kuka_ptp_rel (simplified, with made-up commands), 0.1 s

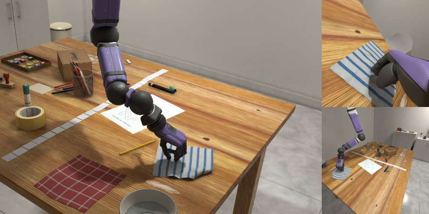R joints -15 -26 96 -51 -44 -26, 111 210 15, 0 0 -100, 7 100 0, 8, tips 15 36 122, 23 59 122, 6 59 123, -8 32 78, -18 32 70. Torso joints 414. Base. Camera 1112 77 727, -88 7 -46, 5 100 6

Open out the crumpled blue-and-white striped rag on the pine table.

PTP_REL {A1 -4.74, A2 0.97, A3 -0.44, A4 3.13, A5 0.77, A6 1.99}
GRIP(8.9)
